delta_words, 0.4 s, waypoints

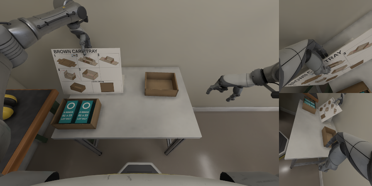R 386 448 328, 0 100 0, -85 0 52, 50, tips 11 6 134, 16 97 135, 7 47 80, -11 44 71. L -331 407 635, 1 87 -50, 2 -50 -87, 39, tips 14 -23 134, 25 -78 135, 6 -79 135, -11 -80 132. Base. Head 0 52. Camera 647, 0 79 61, 100 0 0

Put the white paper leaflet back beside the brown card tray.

R right 0 close 1t500500500i500500500m500500500r500500500 L up 1 tipaway 0 close 15t501493500i500511500m500511500r499512500 B500500500
